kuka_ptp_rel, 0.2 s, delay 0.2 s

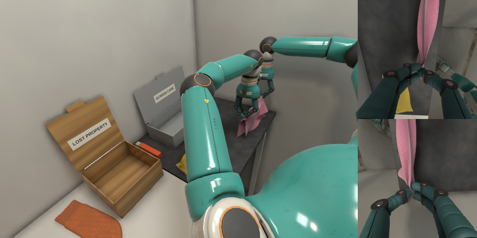R joints 133 80 -96 84 109 -89 3, 577 -328 922, 1 1 -100, 88 47 1, 0, tips 0 -16 144, 12 -4 145, -12 -4 145. L joints 144 16 -90 63 -64 86 -78, 486 -156 924, 1 1 -100, -89 -46 -1, 0, tips 0 10 145, 12 -1 146, -12 -1 146. Torso joints 343. Base. Camera -17 327 1392, 77 -28 -57, -41 -91 -11

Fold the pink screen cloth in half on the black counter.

R: PTP_REL {A1 -2.57, A2 -4.55, A3 0.97, A4 -5.64, A5 -0.45, A6 2.56, A7 -1.37}
R: GRIP(0.4)
L: PTP_REL {A1 -1.94, A2 -0.17, A3 -1.42, A4 -3.21, A5 -2.16, A6 -0.57, A7 -3.42}
